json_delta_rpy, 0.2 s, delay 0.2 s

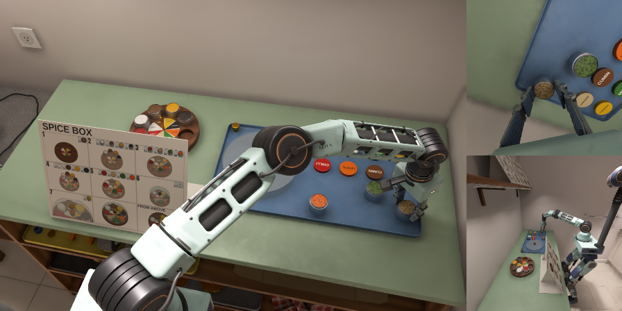R 491 -539 51, 9 -11 -99, 75 66 -1, 48. Base. Camera -165 -257 1043, 59 18 -79, 22 -97 -6

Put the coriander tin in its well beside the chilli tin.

{"arm": {"position": {"x": 0.2, "y": 5.9, "z": 24.4}, "rotation": {"roll": 0.1, "pitch": 0.0, "yaw": -0.5}, "grip": 0.28}}
